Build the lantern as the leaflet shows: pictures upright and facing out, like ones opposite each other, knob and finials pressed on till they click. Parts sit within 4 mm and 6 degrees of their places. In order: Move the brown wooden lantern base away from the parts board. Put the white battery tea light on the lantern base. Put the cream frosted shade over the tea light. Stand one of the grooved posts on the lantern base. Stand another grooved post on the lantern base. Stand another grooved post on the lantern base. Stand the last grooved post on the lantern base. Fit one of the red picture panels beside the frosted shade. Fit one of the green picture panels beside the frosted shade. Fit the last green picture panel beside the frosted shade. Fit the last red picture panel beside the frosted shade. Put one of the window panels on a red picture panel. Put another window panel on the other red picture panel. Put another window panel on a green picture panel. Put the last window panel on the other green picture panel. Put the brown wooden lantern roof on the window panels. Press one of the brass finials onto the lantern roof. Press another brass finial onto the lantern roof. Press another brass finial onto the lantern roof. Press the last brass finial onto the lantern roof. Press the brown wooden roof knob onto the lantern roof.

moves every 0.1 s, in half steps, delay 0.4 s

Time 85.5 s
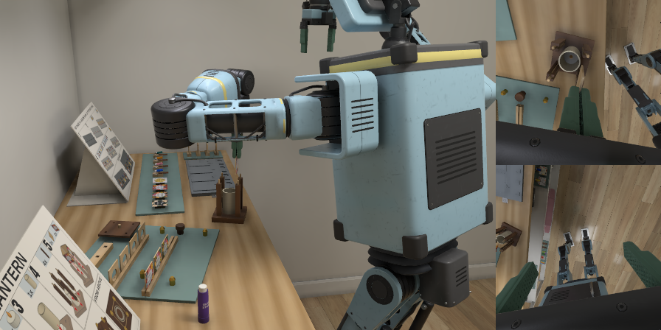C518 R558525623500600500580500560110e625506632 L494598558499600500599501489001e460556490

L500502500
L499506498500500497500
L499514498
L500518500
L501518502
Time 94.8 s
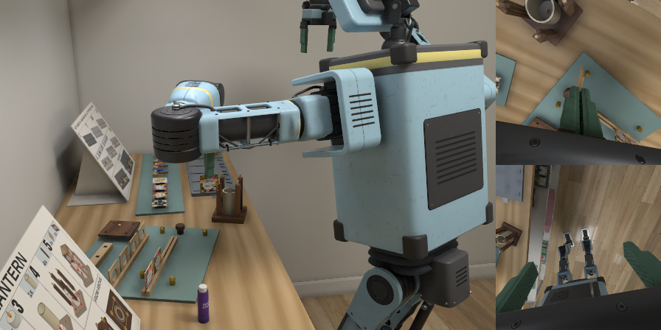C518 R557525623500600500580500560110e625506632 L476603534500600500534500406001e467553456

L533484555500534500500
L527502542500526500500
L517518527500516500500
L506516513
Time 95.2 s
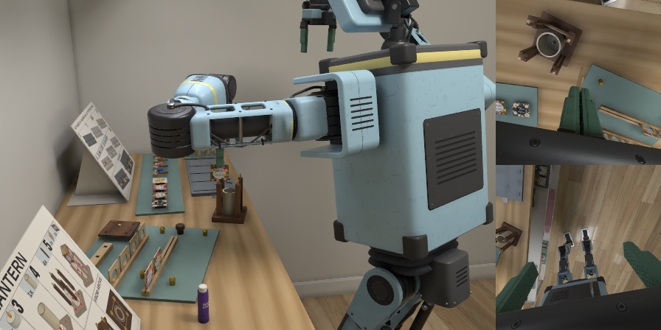C518 R558525623500600500580500560110e625506632 L483599545500600500506500400001e462555469

hold
hold
hold
L502504499499500498500
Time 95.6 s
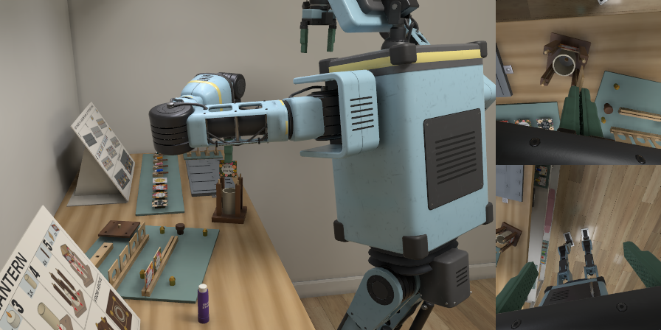C518 R558525623500600500580500560110e625506632 L488600553500600500489500401001e461557481

L502508499500500497500
L500514500
L499518498
L500520500
L500518500
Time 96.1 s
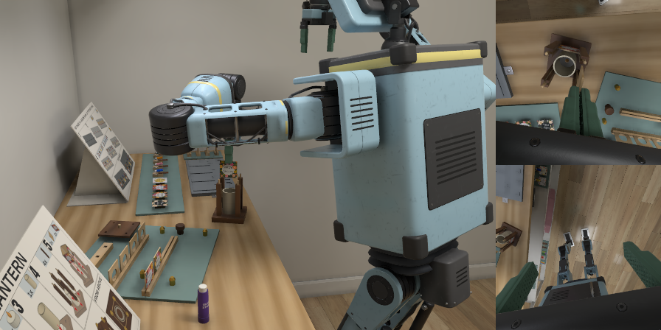C518 R558525623500600500580500560110e625506632 L488601553501600500489500401001e461557481

L500516500
L500514500
hold
hold
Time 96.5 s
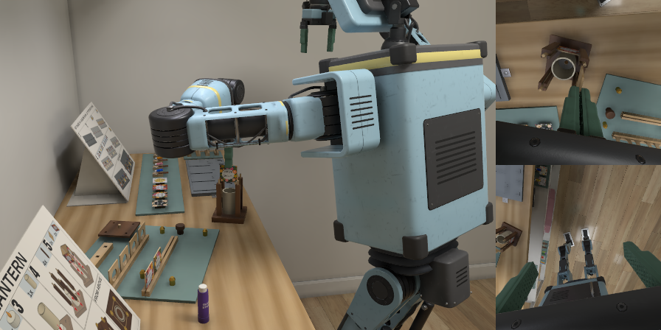C518 R558525623500600500580500560110e625506632 L488604553501600500489500401001e461559481

hold
hold
L499498498
L499484498
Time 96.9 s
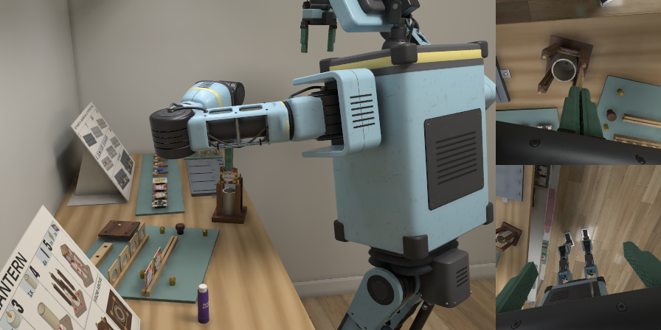C518 R558525623500600500580500560110e625506632 L488605553501600501489501401001e461559480

L500474500
L502474499
L500484500
hold
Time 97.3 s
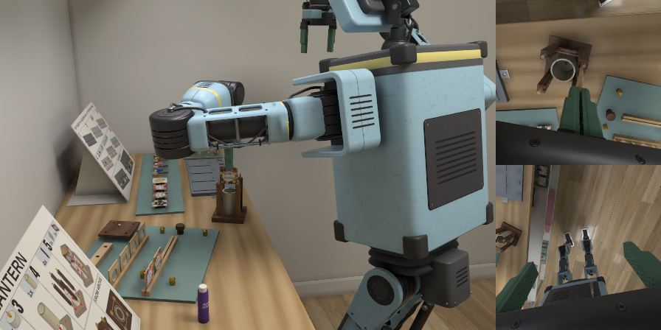C518 R557525623500600500580500560110e625506632 L488604553501600500489500401001e461559481

hold
hold
L500504500499500498500
L500506500498500497500
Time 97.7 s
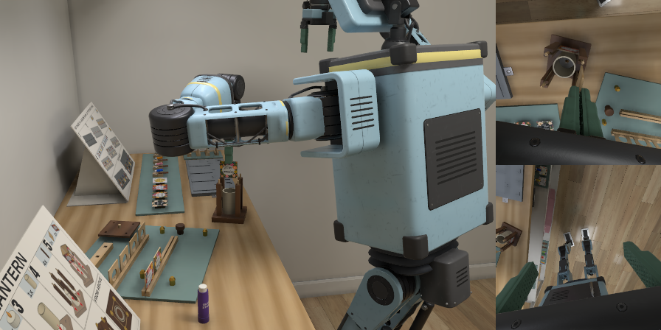C518 R558525623500600500580500560110e625506632 L488600553501600500489500401001e461557481

L500512500
L500518500e502500499
L500520500e502500499
L500518500
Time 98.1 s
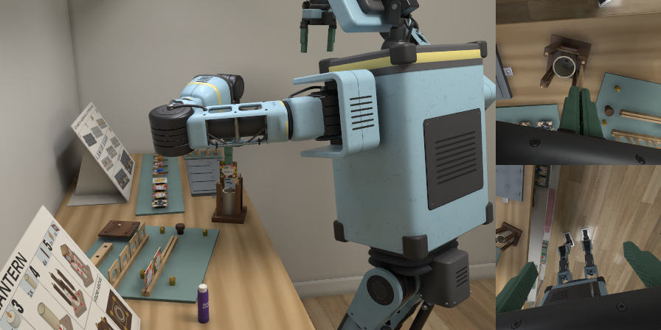C518 R558525623500600500580500560110e625506632 L488601553502600500489500401001e461557481

L502518499
L500514500
L500508500
hold
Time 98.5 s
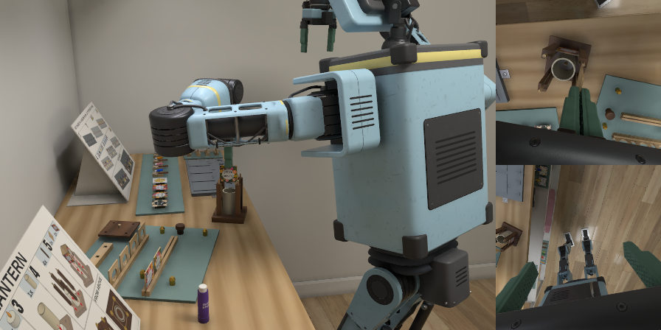C518 R558525623500600500580500560110e625506632 L488604553502600499489499401001e461558481

hold
L500516500
L500532500
L500544500
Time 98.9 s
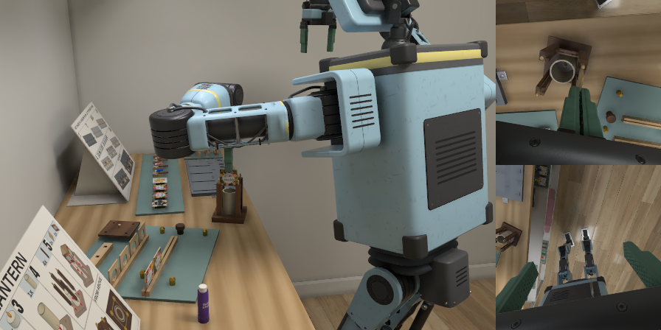C518 R557525623500600500580500560110e625506632 L488607553502600499489500401001e461559481

L498550501
L500554500
L500550500
L501536502500500500500
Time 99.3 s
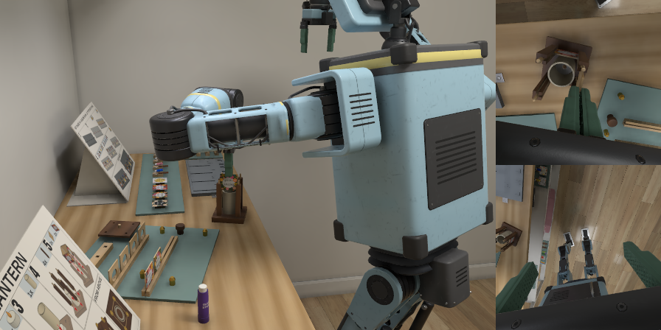C518 R558525623500600500580500560110e625506632 L488612553502600499489499401001e461561480

L500520500
L500508500
hold
hold
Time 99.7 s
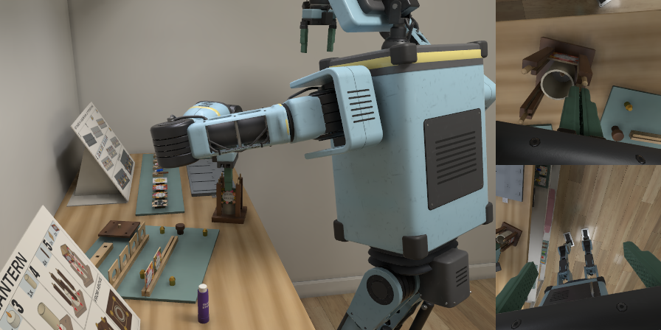C518 R558525623500600500580500560110e625506632 L488622553502600499489499401001e462564480

L500500500500500500510
L500500500500500500509
hold
hold
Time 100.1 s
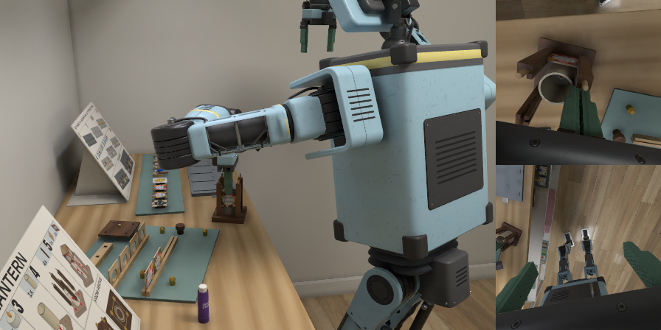C518 R558525623500600500580500560110e625506632 L488624553502600499489499401001e462565480

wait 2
L500480500
L500456500
L500438500
L498436494500498500504
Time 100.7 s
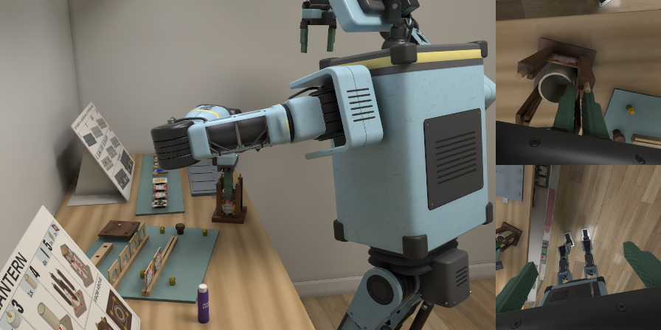C518 R558525623500600500580500560110e625506632 L488624553502600499489499401010e462565480

L485458469500486500500
L471484445500474500500
L465502432500468500500
L464508430500464500500
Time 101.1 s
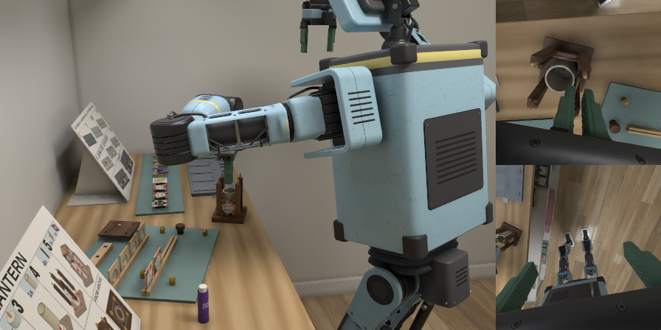C518 R558525623500600500580500560110e625506632 L488614553502600499490499401010e462563480

L469512434500462500500
L469512439500462500500
L470510443500462500500
L471510445500462500500
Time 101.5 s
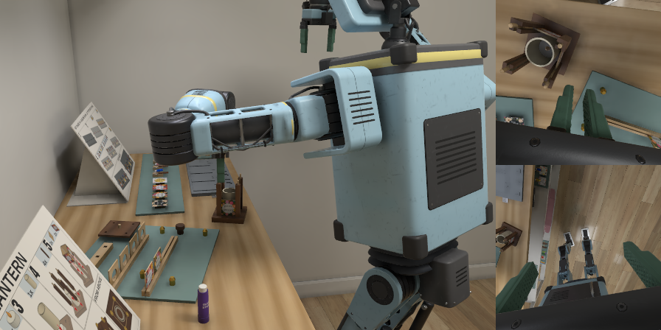C518 R557525623500600500580500560110e625506632 L482611541502600500509500400014e463558468

L471510445500464500500
L471510445498464501500
L472510446498462501500
L473510448500462500500
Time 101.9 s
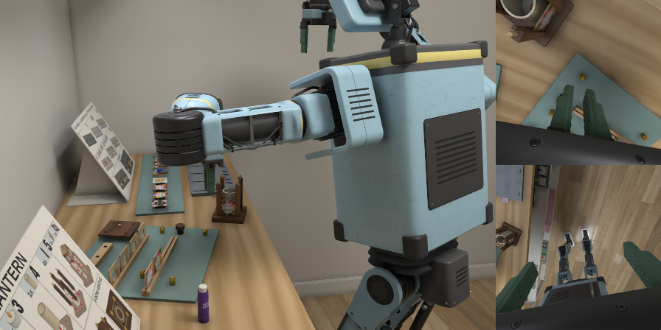C518 R558525623500600500580500560110e625506632 L475613528502600501538500407014e469554452

L472508446500462500500
L472508446500462500500e533484460
L472510446500464500500
L472510446500464500500
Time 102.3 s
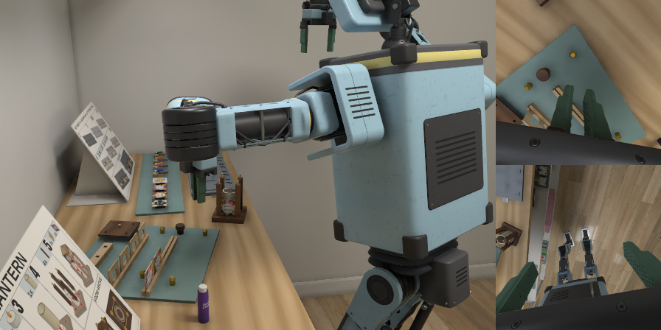C518 R558525623500600500580500560110e625506632 L469615516501600500562500422014e475549440

L473510443500462500500
L470510440500462500500
L469512439498464501500
L466514438498464501500
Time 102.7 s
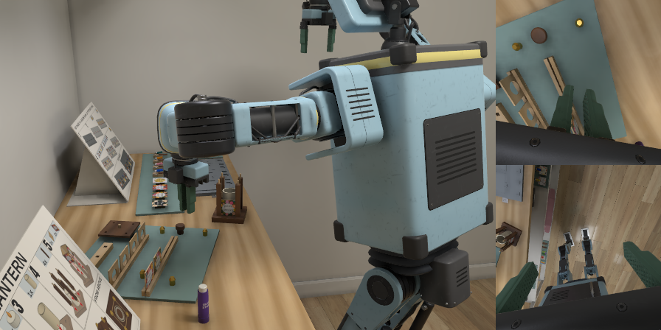C518 R558525623500600500580500560110e625506632 L462617502501600501584500445014e484543430

L465520432500462500500e527492479
L465526429500464500500e523496481
L473532448498476501500
L484536470498488501500
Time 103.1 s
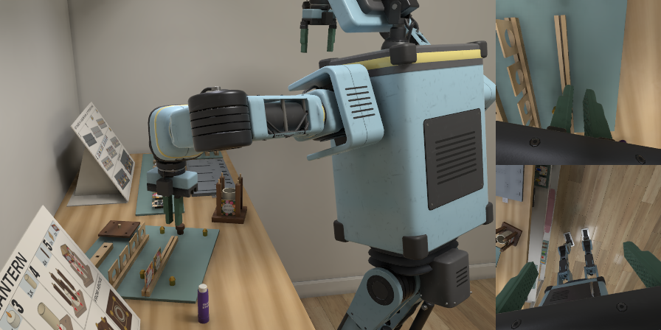C518 R558525623500600500580500560110e625506632 L455620489500600500596500471014e491539425

L492524489
L498508497500498500500
hold
hold
